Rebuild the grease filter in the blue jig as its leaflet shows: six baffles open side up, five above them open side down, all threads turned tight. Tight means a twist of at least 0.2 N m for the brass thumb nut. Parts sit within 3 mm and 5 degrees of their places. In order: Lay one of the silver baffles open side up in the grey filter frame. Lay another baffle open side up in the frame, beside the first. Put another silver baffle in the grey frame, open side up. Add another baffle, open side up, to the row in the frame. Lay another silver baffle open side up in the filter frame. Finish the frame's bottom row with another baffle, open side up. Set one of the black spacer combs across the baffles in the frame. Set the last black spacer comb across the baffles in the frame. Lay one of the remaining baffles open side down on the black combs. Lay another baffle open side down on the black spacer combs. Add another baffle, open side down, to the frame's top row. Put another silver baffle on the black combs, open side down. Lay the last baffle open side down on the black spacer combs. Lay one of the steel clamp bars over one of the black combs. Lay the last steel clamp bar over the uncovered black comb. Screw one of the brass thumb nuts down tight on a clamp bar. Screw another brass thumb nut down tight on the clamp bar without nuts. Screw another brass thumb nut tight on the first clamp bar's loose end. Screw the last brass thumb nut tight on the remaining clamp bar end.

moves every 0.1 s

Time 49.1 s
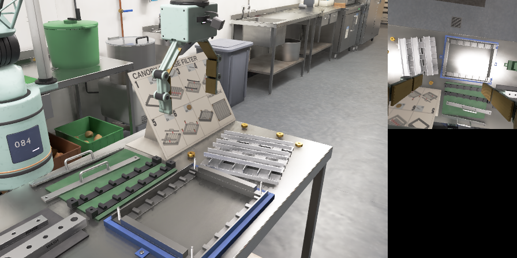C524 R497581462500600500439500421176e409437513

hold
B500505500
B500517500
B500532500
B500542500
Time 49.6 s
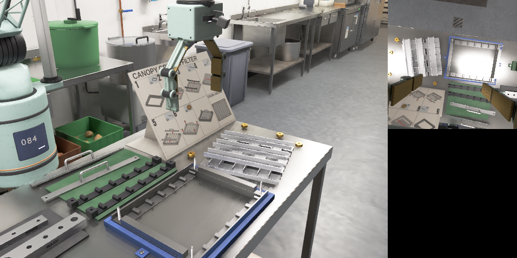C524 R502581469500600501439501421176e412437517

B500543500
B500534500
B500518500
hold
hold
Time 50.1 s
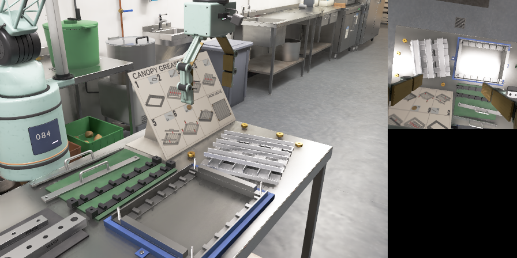C524 R510581478500600500439499421176e422437529

hold
hold
hold
R506510502500500500460
R512521503500499500460
R520534505500497500460
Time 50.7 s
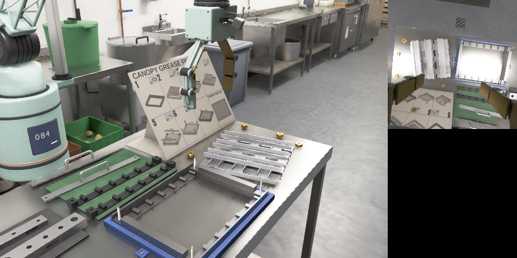C524 R512585478500600500439500421162e424439528

R523540506500494500460
R526543507500492499460
R526544508500491499460
R524542507499491499460
R524540507499491498460
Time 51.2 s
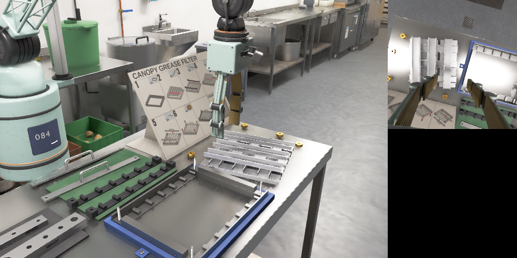C524 R524607482498600500451500413090e440453525

R520536506500493498460
R516529504500495498460
R511521503500497498460
R506513502499499498460
R503505501499500498468
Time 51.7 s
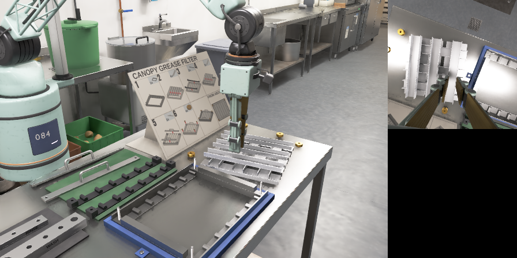C524 R532620484499600500458500409018e448463524

hold
hold
hold
hold
R500508500
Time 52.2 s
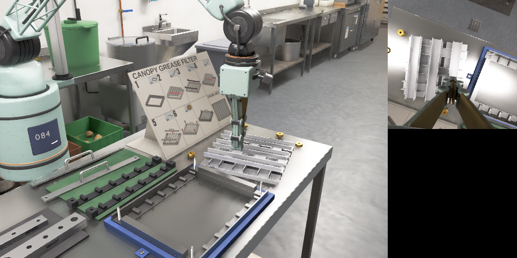C524 R532621484500600500458500409000e448463524

R500516500
R500519500
R500515500
R500510500500500500500
R500508500
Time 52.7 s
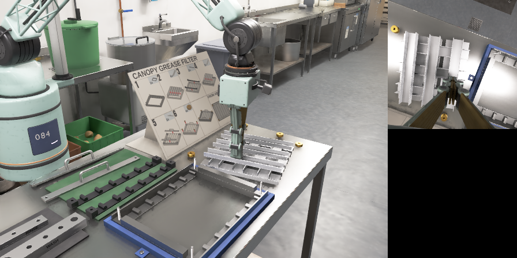C524 R532628484500600500458500409000e451467522

R500505500
hold
hold
hold
R500499500500500500512
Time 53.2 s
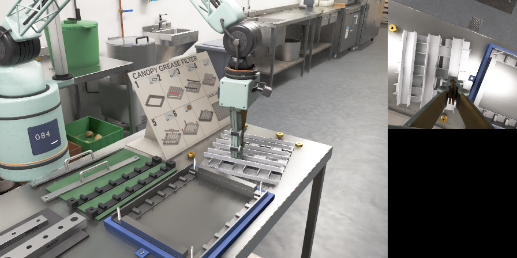C524 R532629484500600500458500409000e451467522

hold
R500500500
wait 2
R500499500
R500496499
R498485497
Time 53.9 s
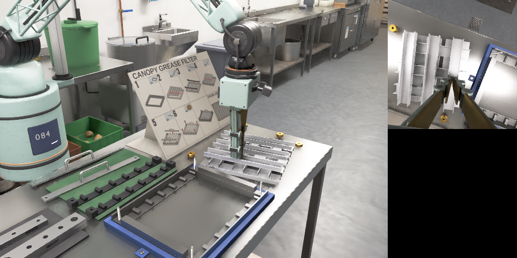C524 R532629484500600500458500409011e451467522

R494476492
R485473480500501500500
R475479466
R469489456501503501500
R467495454501504501500
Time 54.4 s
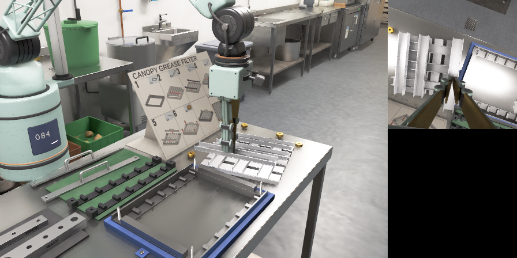C524 R522618471500600500456500410011e442460517

R466501454501505501500
R465501454500505502500
R465500453500505502500
R466500453500505502500
R466500453499505502500
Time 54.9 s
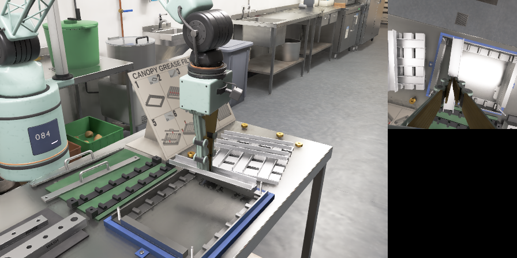C524 R505618447499600503448502415011e432460502

R467500454499504501500
R467500454499504501500
R466500453499505502500
R466500454499505502500
R468502455499504502500
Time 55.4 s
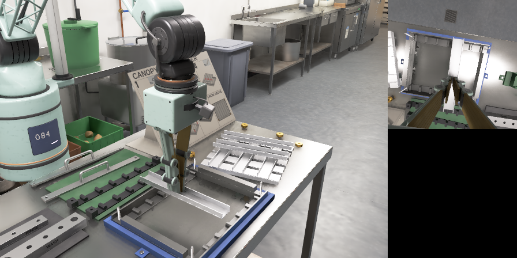C524 R487619423497600503441501419011e423463488

R472508462499503501500
R480517472
R489518484
R496514494
R499508499
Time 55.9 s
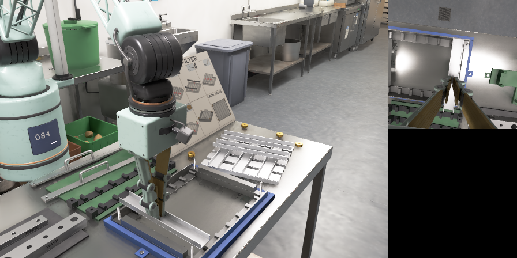C524 R478625411497600504439501421011e419468479

hold
R500500500
R500500500500500500500
R500500500
hold
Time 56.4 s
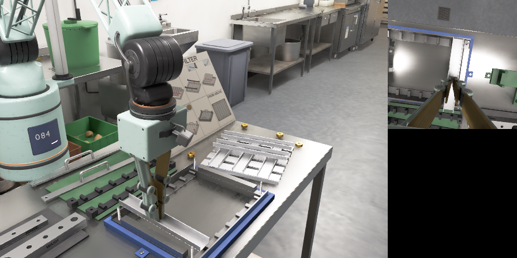C524 R477626410496600503439500421011e420469478

hold
hold
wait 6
R501504500
R501508500
R502509500
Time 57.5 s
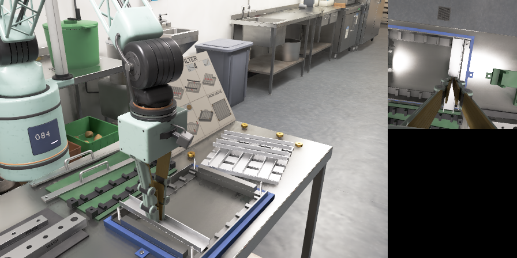C524 R478628410496600503439500421011e420470478

R502506499
R502506499499499499500
R500509500
R499512501498500498500
R499512500498500497500
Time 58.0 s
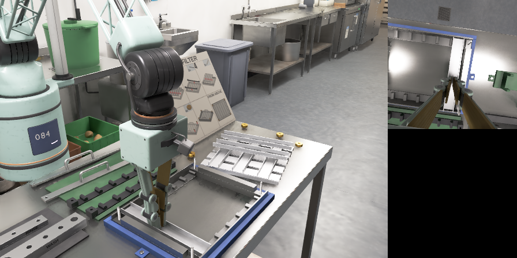C524 R478632410498600502439500420011e421471477

R499510501498500497500
R499507501
R500504500
hold
hold
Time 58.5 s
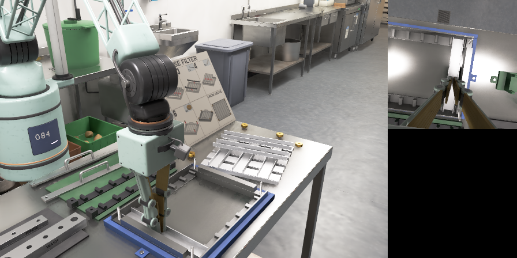C524 R478635410500600500439500420011e421471477

hold
R500501500500500500494
R500501500500500500494
R500501500500500500494
hold
R500499500500500500495
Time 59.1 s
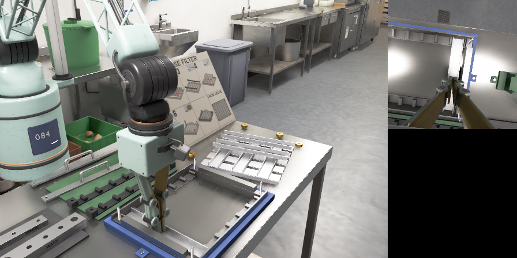C524 R478635410500600500439500420000e421472477

hold
R500493500
R500481500
R504468506
R511461517
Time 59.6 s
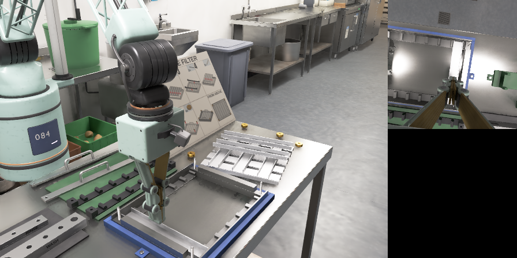C524 R479626412501600499439500420000e419467480

R520468529501499501500
R526482539501498501500
R530495544501497501500
R532500547500496500500
R532500547501496500500
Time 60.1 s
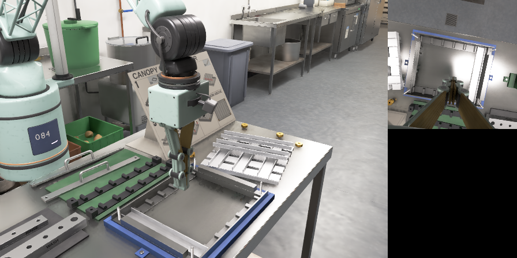C524 R493619433500600499443499418000e425460493

R531501546501496500500
R531500545501496500500
R531500547501496500500
R531500547501496500500
R531500546501497499500
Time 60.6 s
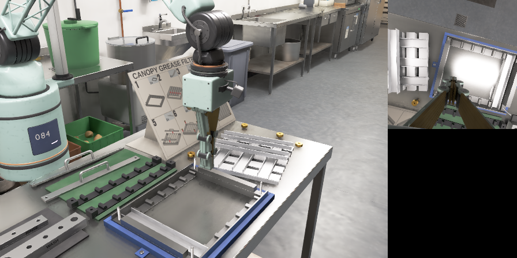C524 R510619457499600499449498414000e435459507

R531500546501497499500
R531500546502496499500
R531500546502496500500
R531500546501496500500
R531500546501496499500
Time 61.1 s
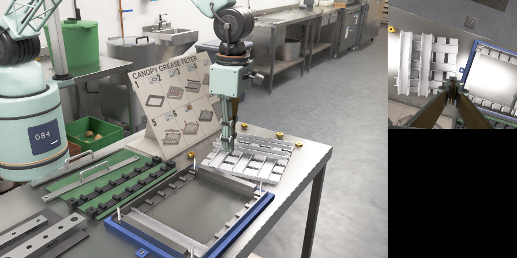C524 R526619481499600499455499411000e444460521

R531501545501496499500
R528501541
R525502537501499499500
R519502528
R512503518
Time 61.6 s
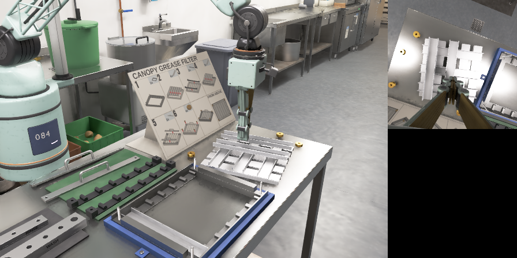C524 R539620500499600499458499409000e452463533

R506504509
R502502503
hold
hold
hold
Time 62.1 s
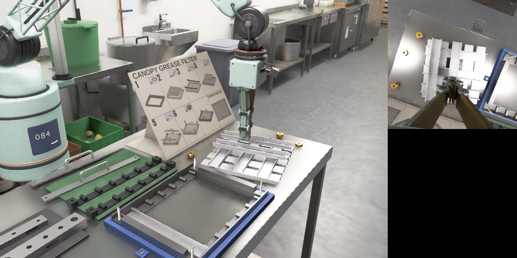C524 R540621501500600500458500409000e453463534

hold
R500508500
R500516500
R500519500
R500515500
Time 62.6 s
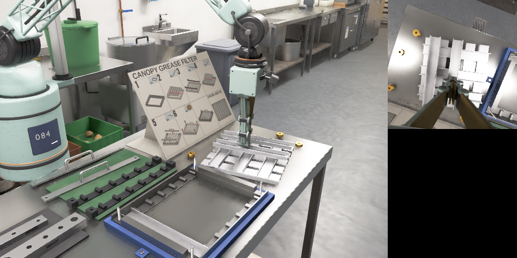C524 R540627501500600500457500410000e455466533

R500510500
R500508500
R500504500
hold
hold
R500500500500499500512
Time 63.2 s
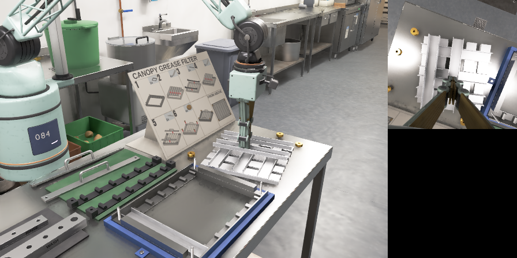C524 R540629501500600500457500410000e456468532

hold
R500500500500500500500
hold
hold
R500499500
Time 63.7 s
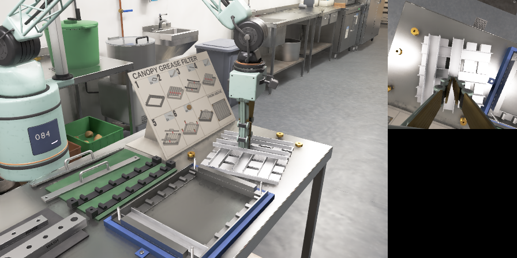C524 R540629501500600500458500409011e456468532

R500496499
R499488498
R496479494
R488474482
R479475469
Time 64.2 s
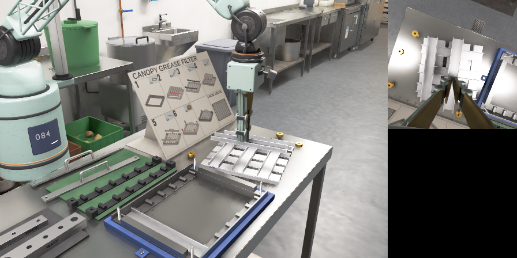C524 R536621496500600500458500409011e452463532

R473485459501502501500
R470494455501504501500
R469500453501505501500
R469501454500504501500
R469500454500504502500
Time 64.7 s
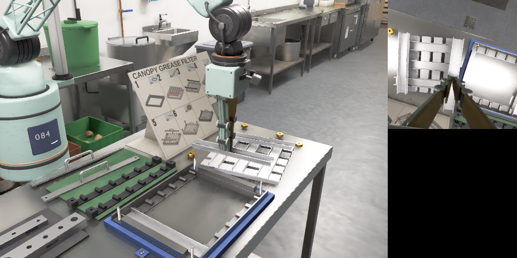C524 R521618473500600502452501412011e442459518

R469500454499504502500
R469499453499505502500
R469499454499505501500
R469501453500504501500
R469500454500504502500
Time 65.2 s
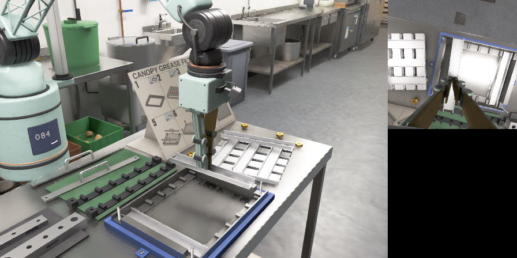C524 R504618449498600503445502416011e433460504

R469500454499505502500
R470500454499504502500
R469501454499504501500
R471503455499504501500
R475509463
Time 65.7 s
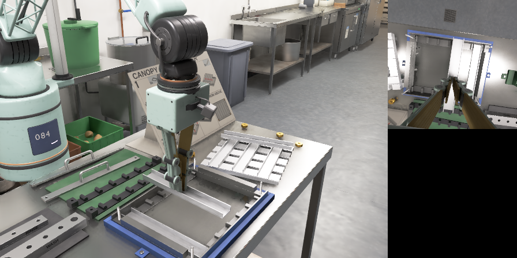C524 R489619425497600504439501421011e425463490

R482515473499501501500
R490519485
R496515494
R500507499
hold
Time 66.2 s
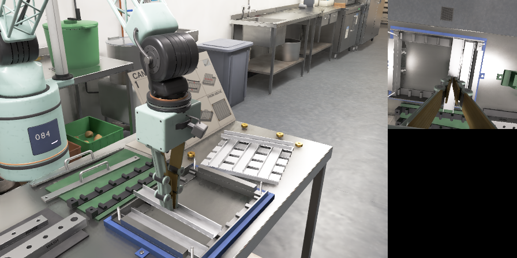C524 R485626420496600503439500421011e424468483

hold
hold
hold
R500504500
R500508500500499500500
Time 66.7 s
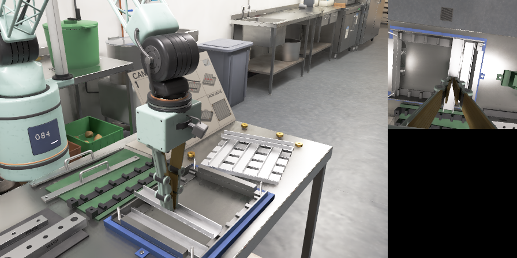C524 R485627420496600503439500421011e424468484

R501509500
R501507499
R501507499499500499500
R500509499499500498500
R499511501498500497500
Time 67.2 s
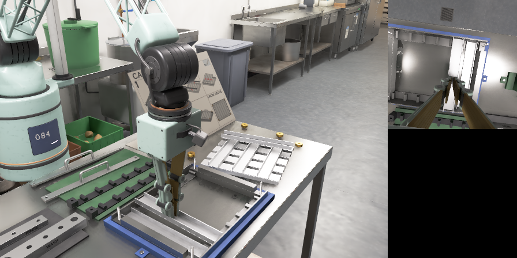C524 R485631419498600502439500420011e425470482

R499511501498500497500
R500510501498500498500
R500507500
hold
hold
R500500500
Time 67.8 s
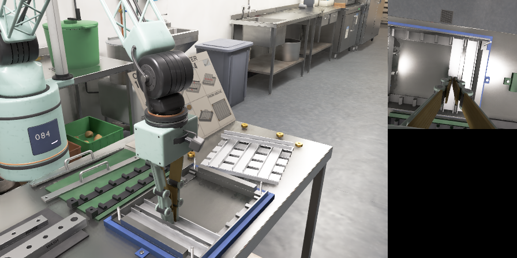C524 R485635420500600500439500420011e425470482

hold
R500500500500500500494
R500500500500500500494
R500500500500500500494
R500500500500500500495
hold
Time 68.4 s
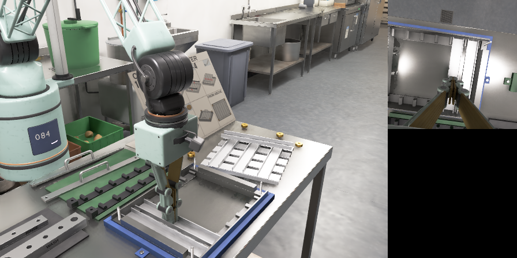C524 R485635420500600500439500420000e425470482

hold
R500498500
R500486500
R502472503
R509462513
R516464526
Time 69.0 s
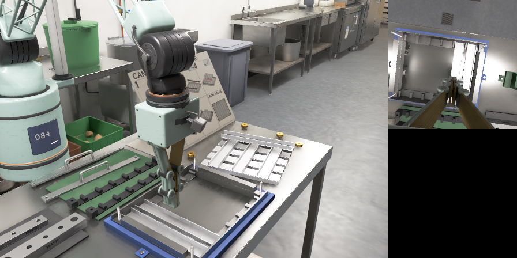C524 R487624423500600500439500420000e423465486

R524477539500498501500
R529491547500497501500
R532500550501496501500
R531501550501496500500
R531500549501497500500
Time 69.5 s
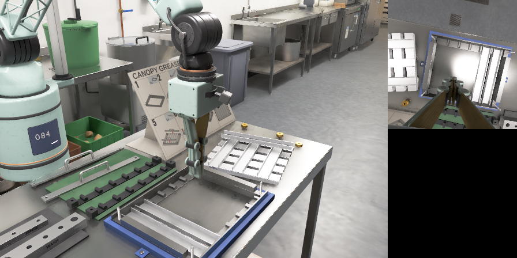C524 R502619447500600499444499417000e430459501

R531500550501497500500
R531500549501496500500
R531500550501496499500
R532500549502496499500
R532500549502496499500
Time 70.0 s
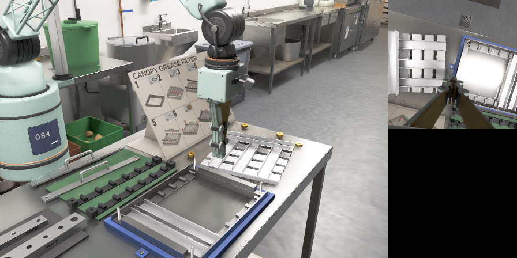C524 R519619473499600499450499414000e440458516

R531500549501496499500
R530500550501497499500
R531500550501497500500
R531500549502496500500
R531501549501496499500
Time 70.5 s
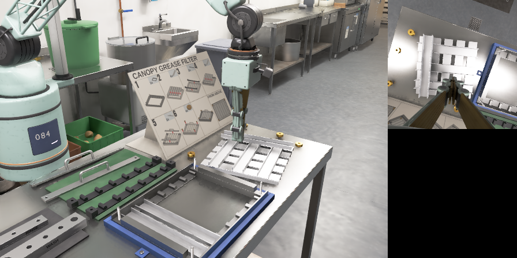C524 R535619498499600499455499411000e449460531

R530501548501497499500
R527501544501498499500
R523502536
R516503525
R510504515
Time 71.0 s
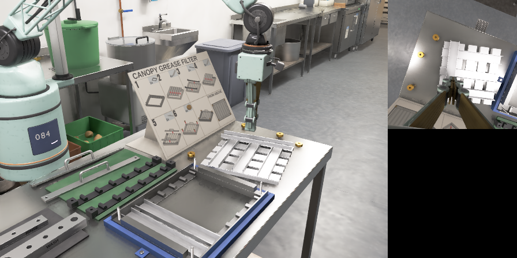C524 R547620517499600499457498410000e457464543

R504504507
hold
hold
hold
hold
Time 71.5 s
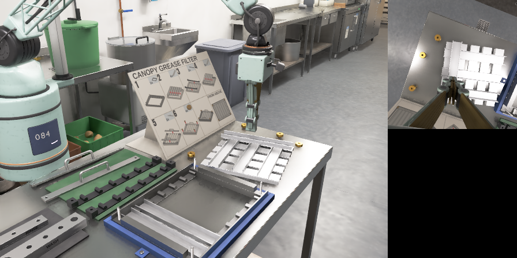C524 R548621518500600500457500410000e457465544

R500508499
R500515499
R500519499
R500515500
R500511500
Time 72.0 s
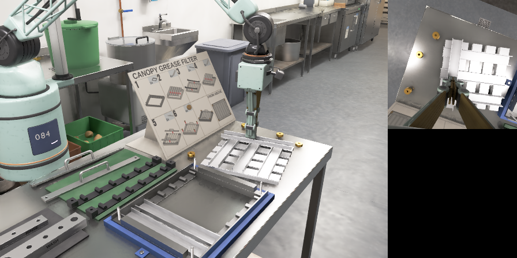C524 R548628518499600500457500410000e460468543

R500508500
R500504500
hold
hold
hold
R500499500500500500512
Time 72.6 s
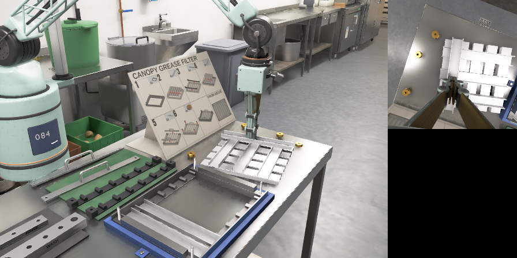C524 R548629518500600500457500410000e461469542

hold
hold
hold
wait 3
R500499500
R499496500
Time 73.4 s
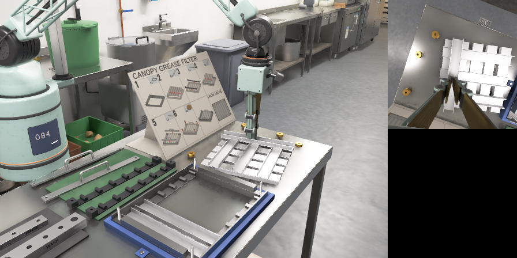C524 R548629518500600500457500410011e460469542

R498487498
R496478493
R488474479
R478478465
R471487454501502500500
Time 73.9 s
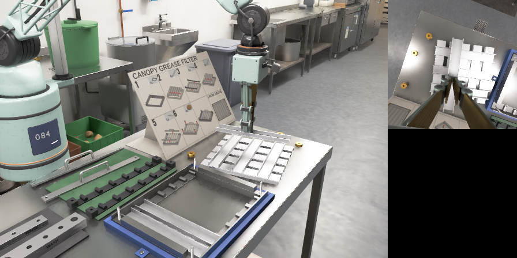C524 R541619507500600500457500410011e454462539

R470495451501504501500
R470500450501504502500
R469500450500504502500
R468500449500504502500
R469500450499505501500
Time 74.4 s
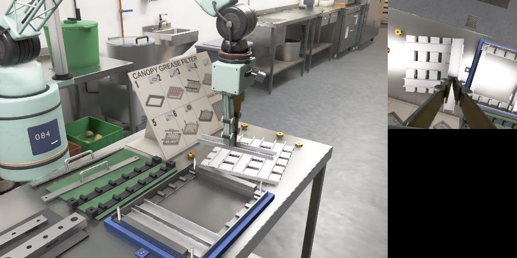C524 R525618481499600502451501413011e445459523

R470500450499504501500
R469500451499504502500
R469500450500504502500
R469500450500504502500
R469499450499505501500
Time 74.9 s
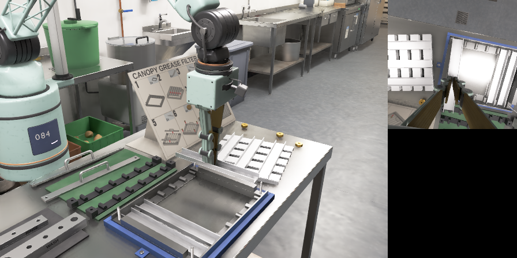C524 R509618456498600503444501417011e436460508

R470500451499505501500
R469501451499504502500
R470503451499503502500
R475509459499502501500
R481515469
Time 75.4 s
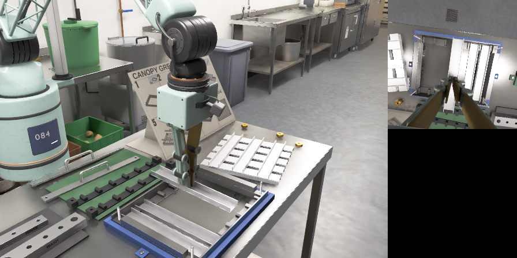C524 R494621432497600504439502421011e428463493

R490518482
R495515492
R499508499
hold
hold
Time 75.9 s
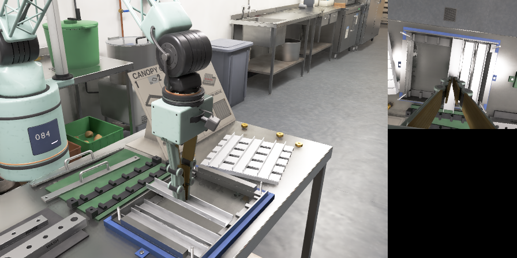C524 R492626429496600503439500421011e428467489

R501499500
hold
hold
hold
R500504500500500501500
R501508500
